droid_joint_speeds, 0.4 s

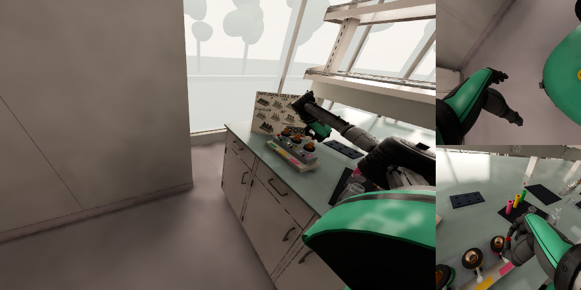R joints 63 78 -47 64 36 -103 132, 377 -760 1021, 22 -36 -91, -86 -52 0, 3, tips 18 33 107, 19 58 108, 7 44 68, -10 41 60, -21 40 55. L joints -26 10 1 62 3 -1 -4, 130 314 417, -13 16 -98, -99 7 14, 96, tips 15 12 123, 21 -106 124, 4 -106 125, -13 -107 122, -28 -104 102. Torso joints 264. Base. Head -32 28. Camera 120 -43 1339, 70 -47 -54, -53 -85 6

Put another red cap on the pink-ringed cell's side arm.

[-0.04, 0.07, 0.01, 0.13, 0.05, -0.05, 0.06, 1.00, 0.000, 0.000, 0.000, 0.000, 0.000, 0.000, 0.000, 0.000, 0.000, 0.000, 0.000, 0.000, 0.000, 0.000, 0.000, 0.01, 0.04, -0.04, -0.04, 0.03, 0.04, 0.03, 0.00, 0.000, 0.000, 0.000, 0.000, 0.000, 0.000, 0.000, 0.000, 0.000, 0.000, 0.000, 0.000, 0.000, 0.000, 0.000, 0.000, -0.014, 0.022, 0.001, 0.00, 0.00]
